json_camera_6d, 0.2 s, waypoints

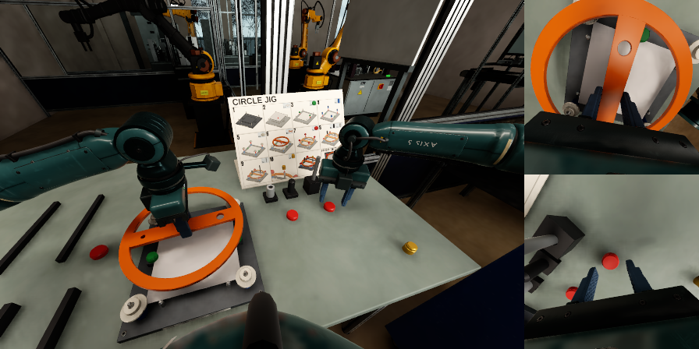R 207 72 511, 0 79 61, 97 16 -21, 51. L -168 109 385, 0 78 63, 33 59 -73, 34. Base. Head 0 38. Camera 1263, 0 -79 -61
{"right": {"position": [0.207, 0.072, 0.511], "rotation": [0.262, -0.593, 0.761, 0.965, 0.162, -0.206], "gripper": 0.051}, "left": {"position": [-0.168, 0.109, 0.385], "rotation": [0.942, -0.208, 0.262, 0.335, 0.590, -0.735], "gripper": 0.034}, "base": [0.000, 0.000, 0.000], "head": [0.002, 0.662]}

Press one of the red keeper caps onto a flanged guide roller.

{"right": {"position": [0.208, 0.072, 0.512], "rotation": [0.266, -0.593, 0.760, 0.964, 0.162, -0.211], "gripper": 0.051}, "left": {"position": [-0.154, 0.121, 0.370], "rotation": [0.942, -0.211, 0.262, 0.336, 0.583, -0.740], "gripper": 0.001}, "base": [0.000, 0.000, 0.000], "head": [0.006, 0.661]}
